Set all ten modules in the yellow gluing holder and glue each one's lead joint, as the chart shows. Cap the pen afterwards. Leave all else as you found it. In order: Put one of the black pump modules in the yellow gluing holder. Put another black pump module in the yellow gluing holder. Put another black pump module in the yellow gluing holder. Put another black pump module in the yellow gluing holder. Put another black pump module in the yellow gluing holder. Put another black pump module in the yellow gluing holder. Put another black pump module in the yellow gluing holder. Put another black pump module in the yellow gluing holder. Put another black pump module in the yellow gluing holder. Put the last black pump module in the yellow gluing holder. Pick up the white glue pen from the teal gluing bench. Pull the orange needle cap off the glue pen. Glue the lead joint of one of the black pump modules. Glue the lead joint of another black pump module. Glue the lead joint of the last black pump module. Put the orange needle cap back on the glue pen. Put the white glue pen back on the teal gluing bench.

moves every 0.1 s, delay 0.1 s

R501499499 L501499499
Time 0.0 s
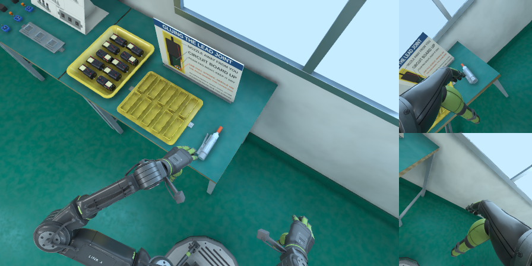C569 R571709244500600500569500573096t515488623i521606624m504606625r487607622l472604602e610673173 L485705296501600500431501428096t515512623i521394624m504394625r487393622l472396602e402672245

hold
Li501500500r500511501l500502501
Li502500500m501500500r500542494l502524507
Li502500500m502500500r502563467l506554496
Lr503550448l507560468
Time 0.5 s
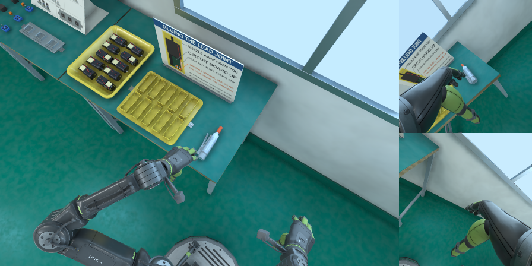C569 R571709244500600500569500573096t515488623i521606624m504606625r487607622l472604602e610673173 L486705296501600500431501428096t515512623i523395624m505394625r487424619l473412608e402672245

Ll505537455
Ll501510466
Ll500500486
Lr500499495l500499494
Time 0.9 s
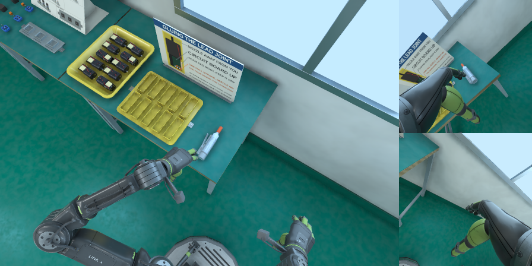C569 R571709244500600500569500573096t515488623i521606624m504606625r487607622l472604602e610673173 L486705296501600500431501428096t515512623i523394624m506394625r490461571l478462564e402672245

hold
Ri501500500r500489501l500498501 Lr500500498
Ri502500500m501500500r500458494l502476507 Lr500500499
Ri502500500m502500500r502437467l506446496
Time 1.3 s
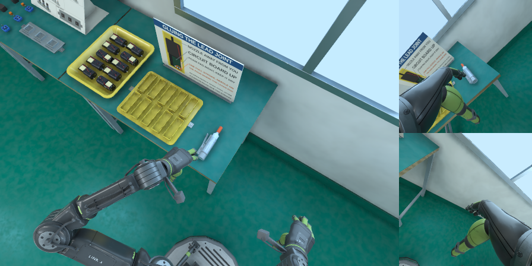C569 R571709244500600500569500573096t515488623i522605624m504606625r487599622l472602604e610673173 L486705296501600500431501428096t515512623i523394624m506394625r490460567l479461560e402672245

Rm502500500r503451448l507440468
Rl505463455
Rl501490466
Rl500500486
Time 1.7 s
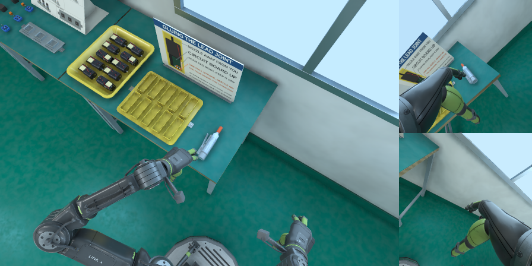C569 R571709244500600500569500573096t515488623i523606624m506606625r490540572l479538570e610673173 L486705296501600500431501428096t515512623i523394624m506394625r490460566l479461560e402672245

Rr500500495l500501494
R500498499 L500497500
R500494499e499494501 L500493499e500494500
R501487500e500487501 L501487499e500487500
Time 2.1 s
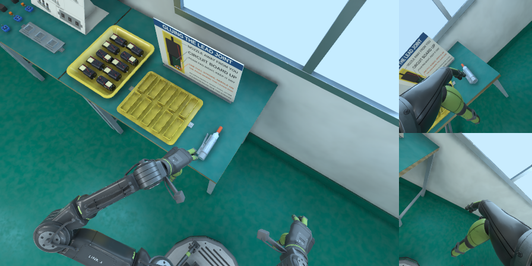C569 R571709244500600500569500573096t515488623i523606624m506606625r490540567l479539560e610673173 L485705297501600500431501428096t515512623i523394624m506394625r490460566l479461560e402672245

R501481500e500481501 L501481499e500481500
R501478499e499478501 L501477499e500479500
R500473499e499476500 L501472499e501478500
R500475499e499478500 L501474500e501479501
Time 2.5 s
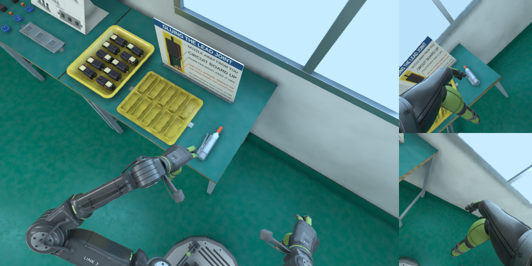C569 R571700244500600500569500573096t515488623i523606624m506606625r490540566l479539560e610666173 L485696296501600500431501428096t515512623i523394624m506394625r490460566l479461560e402664245

R500478499e499479501 L500478500e500480500
R501479499e500480501 L500480499e500480500
R501478499e500479501 L501478499e500480500
R501478499e500479500 L501478499e500480500
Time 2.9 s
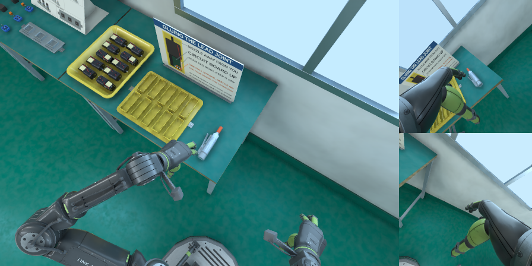C569 R571690244500600500569500573096t515488623i523606624m506606625r490540566l479539560e610656173 L485687297501600500431501428096t515512623i523394624m506394625r490460566l479461560e402655245

R501480499e500480500 L501480499e500480500
R500480499e500480501 L500479499e500480500
R500479499e500479501 L500478499e500480500
R500479499e500479501 L501479499e500480500
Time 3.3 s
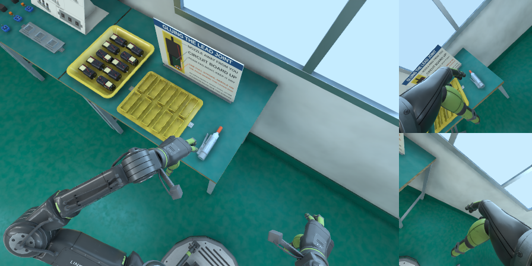C569 R571681244500600500569500573096t515488623i523606624m506606625r490540566l479539560e610647173 L485678297501600500431501428096t515512623i523394624m506394625r490460566l479461560e403647245

R501479499e500479500 L501479499e500480500
R501479499e500479500 L501478499e500480500
R501479499e499479501 L500478498e500480500
R500479499e499479501 L500479498e500480500
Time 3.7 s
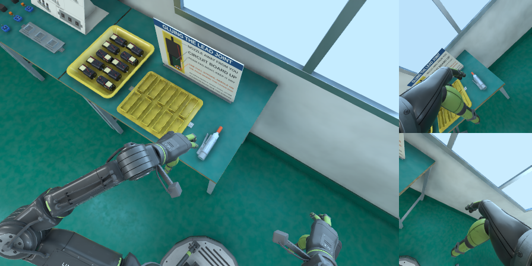C569 R571673244500600500569500573096t515488623i523606624m506606625r490540566l479539560e610638172 L486669297501600500431501428096t515512623i523394624m506394625r490460566l479461560e403638245

R500480499e500480501 L500480499e499480500
R500485499e501483501 L501485499e499481500
R500492499e501490501 L501492499e499488499
Le500496499
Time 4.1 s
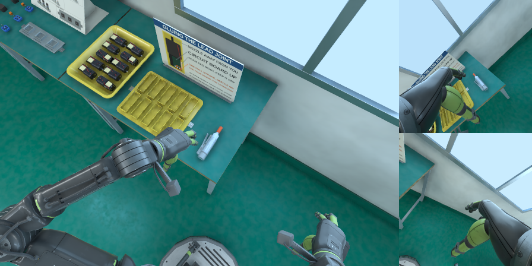C569 R571666244500600500569500573096t515488623i523606624m506606625r490540566l479539560e610630173 L486662297500600500431501428096t515512623i523394624m506394625r490460566l479461560e402629245

hold
R500498498
hold
hold
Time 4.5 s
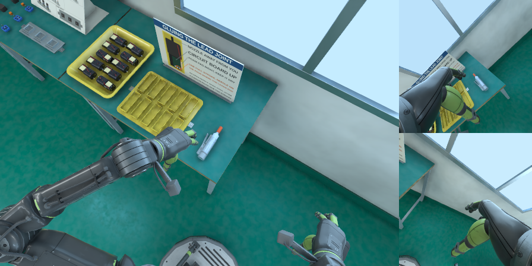C569 R571666244500600500569500573096t515488623i523606624m506606625r490540566l479539560e610629173 L486662297501600500431501428096t515512623i523394624m506394625r490460566l479461560e402628245

hold
R499500498500500502500
R496502497500500504500 L500498498
R493505496499500506500e501500499
R490507495498500509500e502499497
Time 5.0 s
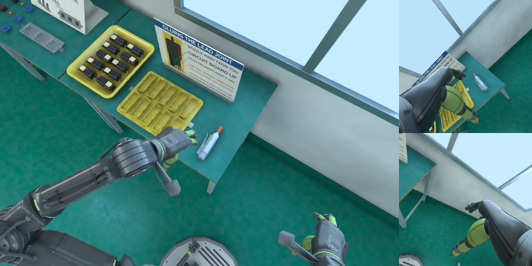C569 R570667244496600500569503573096t515488623i523606624m506606625r490540566l479539560e611630173 L486662297501600500431501428096t515512623i523394624m506394625r490460566l479461560e402628245

R487508494498500512500e503501496
R483509492497500516500e504504496
R479509491496501518500e504504496
R476508489496502521500e505506495
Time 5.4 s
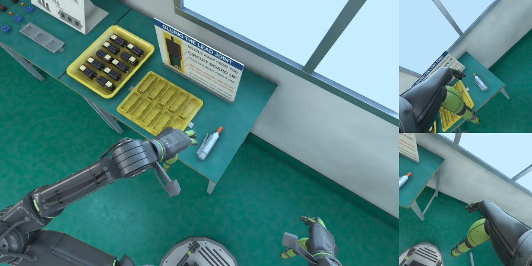C569 R563670241476597495567520572096t515488623i523606624m506606625r490540566l479539560e612631171 L486662297501600500431501428096t515512623i523394624m506394625r490460566l479461560e402628245

R473507488495504524500e506506493
R471504487494505526500e506505492
R469500486493506529500e507507491
R468495485492508532500e507508490
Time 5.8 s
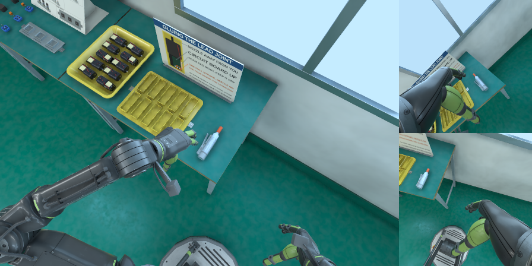C569 R549673236443582490559548565096t515488623i523606624m506606625r490540566l479539560e614633168 L486662297501600500431501428096t515512623i523394624m506394625r490460566l479461560e402628245

R467489486490511534500e507508490
R468482488488513535500e507508490
R471476490486515537500e507509489
R476471494484516539500e508510487
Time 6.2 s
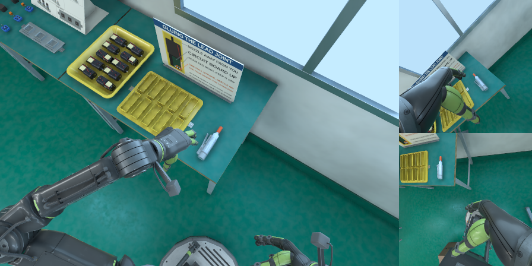C569 R534666231410542493535582546096t515488623i523606624m506606625r490540566l479539560e617636164 L486662297501600500431501428096t515512623i523394624m506394625r490460566l479461560e402628245

R483466498482518541500e508511486
R491462503480520541500e508511485
R500461509477522541500e507511486
R510459516478523542500e507512485
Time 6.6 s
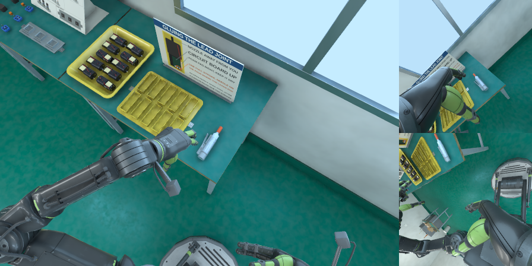C569 R527649232403486518489598516096t515488623i523606624m506606625r490540566l479539560e621640158 L486662296501600500431501428096t515512623i523394624m506394625r490460566l479461560e402628245

R523456523482524542500e506514486
R537456529485525542500e506514485
R550463531484526541500e506515484
R559475530482527539500e505514484
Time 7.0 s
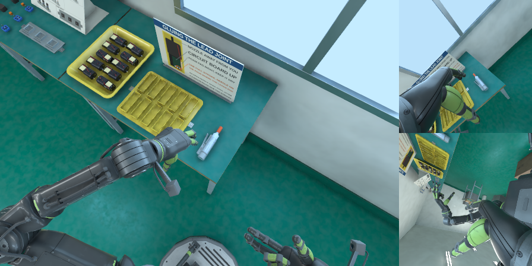C569 R540629245439445557436577504096t515488623i523606624m506606625r490540566l479539560e623645151 L485662296501600500431501428096t515512623i523394624m506394625r490460566l479461560e402628245

R567488528480528538500e505514482
R570502524479527536500e504513483
R570516518477526534500
R567528511475525533500
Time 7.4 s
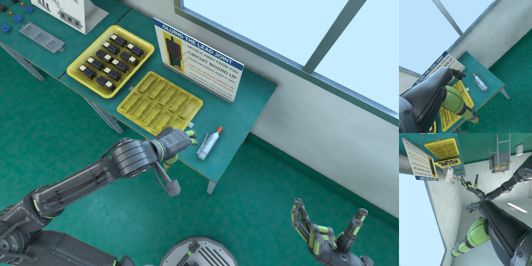C569 R570627258499452587408536519096t515488623i523606624m506606625r490540566l479539560e625650144 L486662296501600500431501428096t515512623i523394624m506394625r490460566l479461560e402628245

R562538504474524531500e502511484
R555546496472522530500e502511483
R546552488472519528500e501512484
R537554481472517527500e500509485
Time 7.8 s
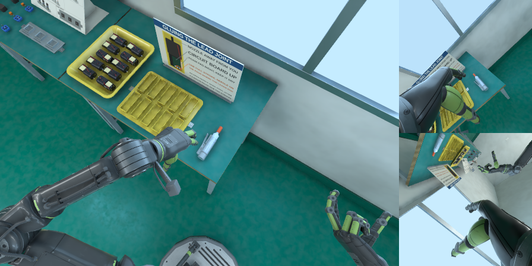C569 R597646260542499591409506542096t515488623i523606624m506606625r490540566l479539560e626654137 L486662297501600500431501428096t515512623i523394624m506394625r490460566l479461560e402628245

R527554476472515525500e500508485
R518551471472512523500e500506487
R509548467473510522500e500505488 L500499499
R503543465475508521500e499504488
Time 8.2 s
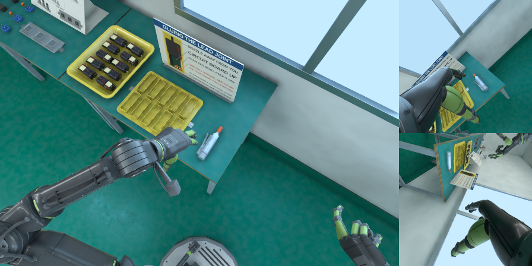C569 R608672249550551571420496559096t515488623i523606624m506606625r490540566l479539560e626658131 L486662297501600500431501428096t515512623i523394624m506394625r490460566l479461560e402628245

R498538465476506519500e499504490
R494530466478505517500e499503492
R492526467480504516500e499503491
R491521469482502514500e499503492
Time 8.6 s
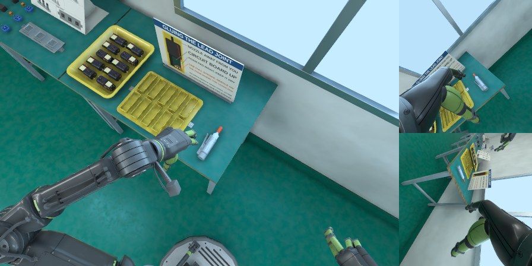C569 R606689233536582544426497567096t515488623i523606624m506606625r490540566l479539560e625660125 L486662296501600500431501428096t515512623i523394624m506394625r490460566l479461560e402628245

R490516471484501513500
R490511475487501511500
R491508479489500509500
R493505483491499507500
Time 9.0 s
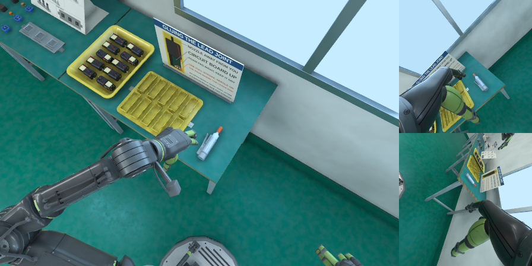C569 R601696221521595524428499569096t515488623i523606624m506606625r490540566l479539560e625661122 L486662296501600500431501428096t515512623i523394624m506394625r490460566l479461560e402628245

R495503487494500505500
R497502492496500503500
R498501496
hold
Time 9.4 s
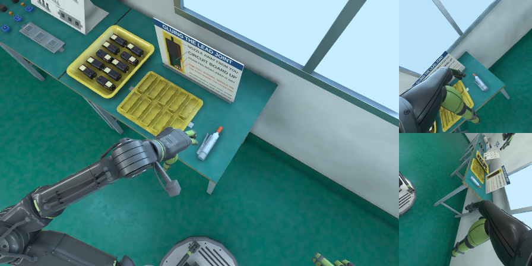C569 R599698216515598516427500568096t515488623i523606624m506606625r490540566l479539560e625661120 L486662296501600500431501428096t515512623i523394624m506394625r490460566l479461560e402628245

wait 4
R500498498
hold
hold
hold
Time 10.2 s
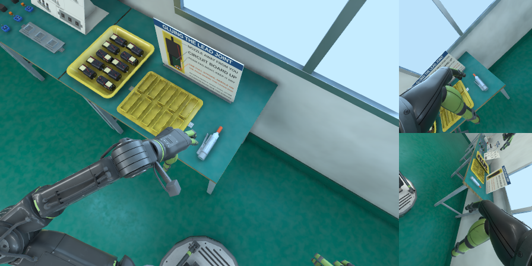C569 R599697215515598515427500568096t515488623i523606624m506606625r490540566l479539560e625661120 L486662296501600500431501428096t515512623i523394624m506394625r490460566l479461560e402628245

B500501500
B500504501
B501509501
B501515502
B502520503
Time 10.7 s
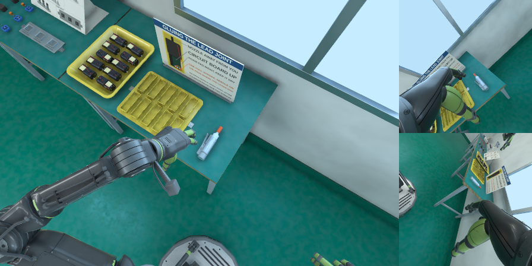C569 R598698216514598516427500568096t515488623i523606624m506606625r490540566l479539560e623661122 L485661297500600501431501428096t515512623i523394624m506394625r490460566l479461560e401628246

R498499502 B502525503
B502529504
B503534505
B503538505
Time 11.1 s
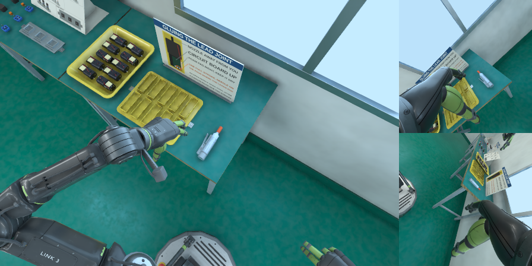C569 R591698225514598516426500568096t515488623i523606624m506606625r490540566l479539560e617661131 L476662305500600500432501427096t515512623i523394624m506394625r490460566l479461560e393628252

B503542505
B503546506
B504550507
B504553507
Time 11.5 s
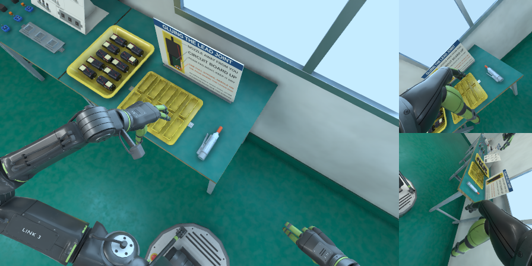C569 R578698240514598516425500566096t515488623i523606624m506606625r490540566l479539560e606661146 L462661318500600501433501426096t515512623i523394624m506394625r490460566l479461560e380628264

B504556508
B505558508
B505561508
B505563508
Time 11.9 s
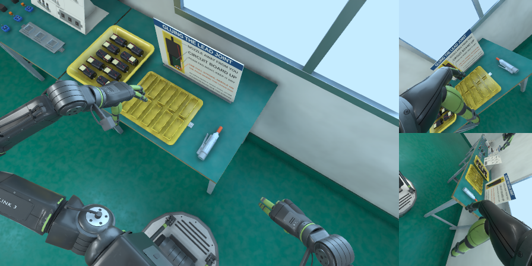C569 R560698260514598516424500565096t515488623i523606624m506606625r490540566l479539560e590661166 L442662335500600500435501424096t515512623i523394624m506394625r490460566l479461560e362628279

B505565509
B505567509
B505568509
B505567509
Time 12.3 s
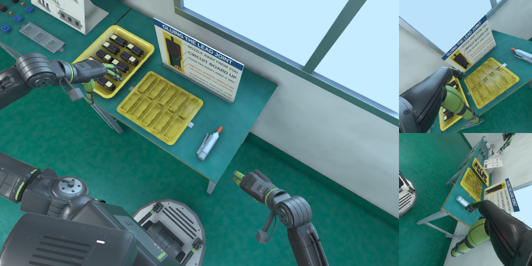C569 R538698282513598517422500563096t515488623i523606624m506606625r490540566l479539560e571661189 L419661354500600501437501423096t515512623i523394624m506394625r490460566l479461560e340628296

B505567509
B505568509
B505567509
B505565509
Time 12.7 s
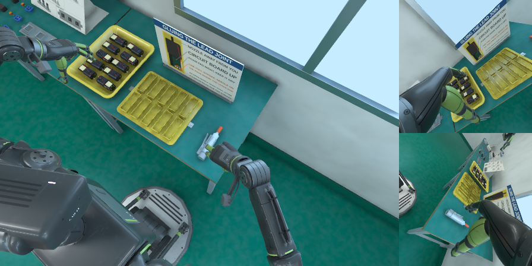C569 R515698305513598517420500560096t515488623i523606624m506606625r490540566l479539560e550661213 L394662373500600500439501421096t515512623i523394624m506394625r490460566l479461560e316628313

B505565509
B504563509
B504560508
B504559508
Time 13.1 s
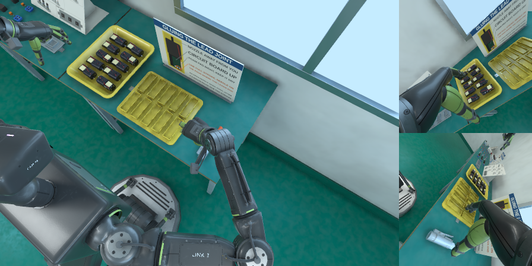C569 R492698326513598517419500558096t515488623i523606624m506606625r490540566l479539560e530661235 L369662391501600500441501419096t515512623i523394624m506394625r490460566l479461560e294628329

B504556507
B504552507
B504549507
B504546506
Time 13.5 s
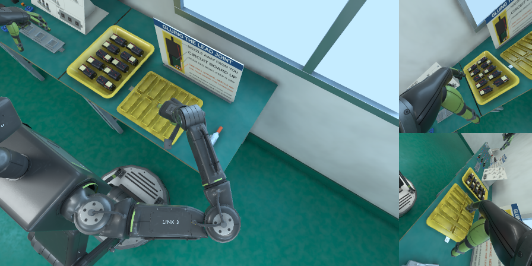C569 R472697343512598517417500556096t515488623i523606624m506606625r490540566l479539560e512661253 L348662406501600500443501418096t515512623i523394624m506394625r490460566l479461560e274628342

B503541505
B503537505
B503533505
B502528504
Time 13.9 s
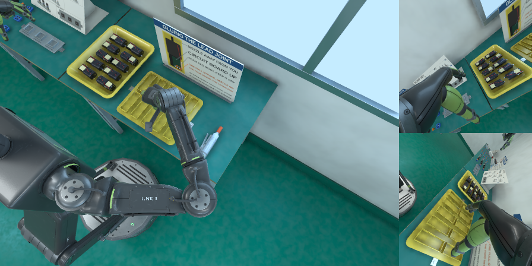C569 R457698357512598518417500555096t515488623i523606624m506606625r490540566l479539560e499661267 L331662417501600500444501417096t515512623i523394624m506394625r490460566l479461560e258628352

B502524503
B502519502
B501514502
B500508501
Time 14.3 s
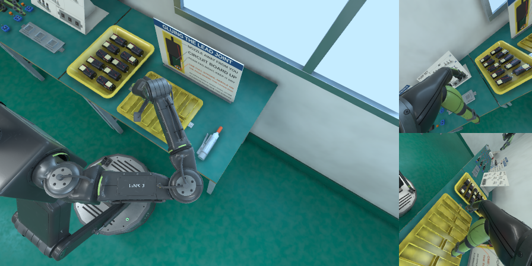C569 R448697364512598518416500554096t515488623i523606624m506606625r490540566l479539560e490661275 L322662423501600500445501416096t515512623i523394624m506394625r490460566l479461560e249628357

B500503501
hold
hold
hold
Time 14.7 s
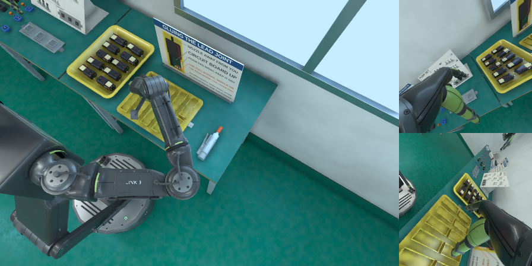C569 R446698365512598518416500554096t515488623i523606624m506606625r490540566l479539560e489661276 L320662424500600500445501416096t515512623i523394624m506394625r490460566l479461560e247628358

hold
hold
hold
hold
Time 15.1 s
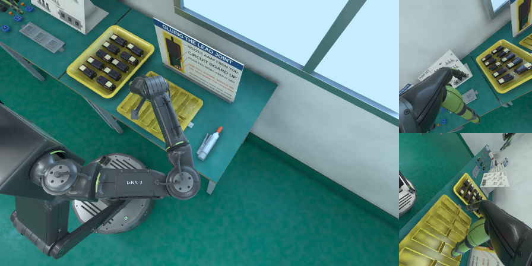C569 R446698365512598518416500554096t515488623i523606624m506606625r490540566l479539560e489661277 L320662424501600500445501416096t515512623i523394624m506394625r490460566l479461560e248628358

R500501499t500504501i500494501m500495500 L501513499499500499500t500496501i500506501m500505500
R499503500t500512501i500485501m500488500 L502528500498500498500t500488501i500515501m500512500
R499504500t500512501i500486501m500488500 L507543502498501496500t500488501i501514501m500512500
R499504500t500513500i501489500m500488500 L513553505498501495500t500487500i501511500m500512500
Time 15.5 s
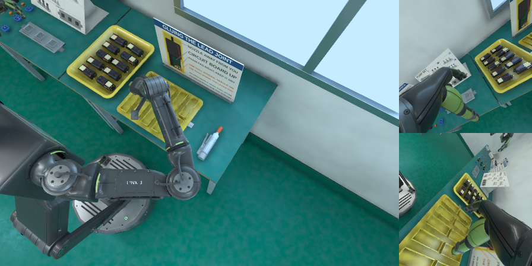C569 R446698365511598518416500554091t515493624i523598626m506601625r490540566l479539560e489662277 L320668424502600499445500416091t515507624i523402626m506400625r490460566l479461560e247630358

R499505500t500506500i501496500m500490500 L523555508497501495500t500488500i500511500m500512500
R499506500t500506500i500496500m500495500 L532551511496500495500t500487500i500511500m500512500
R499506501t500502500i499500500m501500500 L539541513497500496500t500495500i500501500m500502500
R499505501t500512500i499495500m500497500r500500499l500500499 L542530514498500496500t501483499i499506500m500507499r500499498l500500498
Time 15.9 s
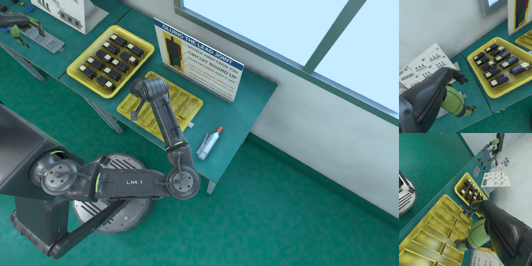C569 R445701366512598518416500554067t515505624i524587626m506587625r490540566l479539560e489663277 L330690428509599494444500417059t515491624i524418626m506416625r490460566l479461560e248638369

R499505500t500501500i500501500m500499500r500501500 L543522515498500496500t500497500i500502500m500504500r500499500l501500500
R498506499t500511499i500494499m500493499r500501498 L543517516498500496500t500489499i500508499m500508499r500500499l500500499e533577541
R498506499t500496500i501501500m500499500r500500501 L545515515498500496500t499504500i500500499m501501500r500500501l500500501
R499505499m500501500r500500501l501500501 L551515516498501495500i500499500
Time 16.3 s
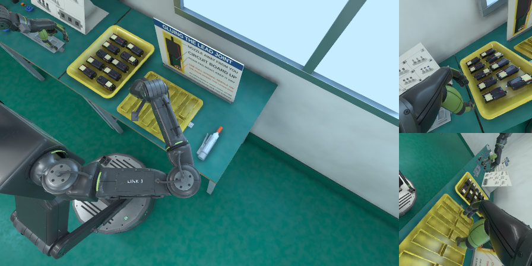C569 R445703366511598518416500554058t515512624i523585625m506585625r490541566l478539559e489664277 L348701435515598490444500417044t515481624i524423625m506422625r490459565l479461559e258667389

R499505499501501501500 L556518517497501495500
R498506500t500498500m500501500 L558519518497501495500
R498506500 L558519519497500495500
R499505500 L557519520497500495500
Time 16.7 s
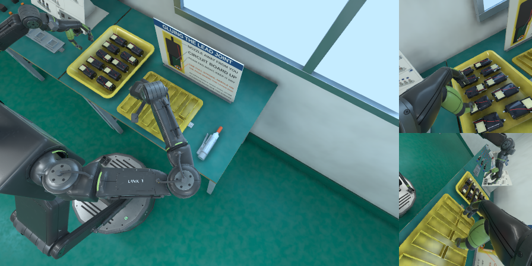C569 R444706367511598518416499555062t515508625i524586626m506586625r490541566l479539560e489665277 L372709443522596484443500418048t515484624i524422625m507422625r490459566l478461560e281688401

R499504499 L557519520498501495500
R498503499 L557520520498500494500
R498503499 L555521519498500494500
R498503500 L548522517498500495500
